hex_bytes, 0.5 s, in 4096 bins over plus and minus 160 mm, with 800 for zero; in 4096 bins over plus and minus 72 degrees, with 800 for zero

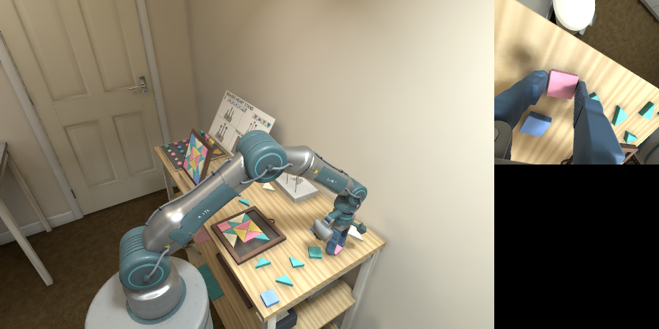R 291 818 680, -14 98 -13, -74 -19 -65, 49. Base. Camera 840, -1 55 84, 100 1 0

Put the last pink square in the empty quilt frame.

7EF8227517FD8017F2989800800800
